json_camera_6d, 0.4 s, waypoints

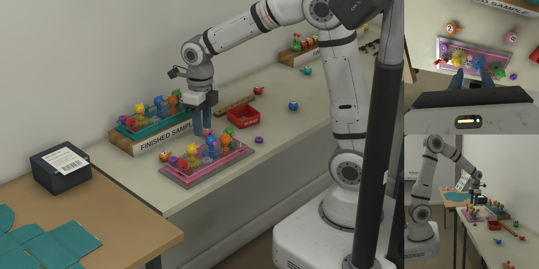R 1 -19 1647, 5 88 48, 50 -44 75, 40. Camera 945, -3 -86 -52
{"arm": {"position": [0.001, -0.019, 1.647], "rotation": [-0.866, -0.199, 0.458, 0.497, -0.435, 0.751], "gripper": 0.040}}

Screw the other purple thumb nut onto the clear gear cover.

{"arm": {"position": [0.148, -0.045, 1.723], "rotation": [-0.924, -0.323, 0.206, 0.349, -0.483, 0.803], "gripper": 0.040}}
